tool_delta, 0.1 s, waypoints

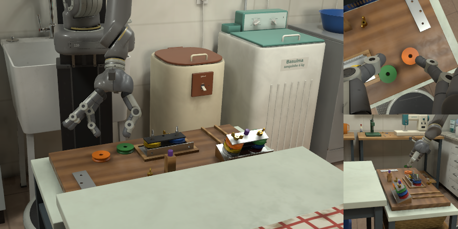R -157 531 1204, 0 85 -53, -100 0 1, 61, tips 0 -43 176, 30 123 158, 0 41 178, -30 124 157. Camera 1439, 1 37 93, 100 -3 0

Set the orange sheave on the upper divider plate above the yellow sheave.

R506530510510503486499t500500500i500501499m500500500r500500500
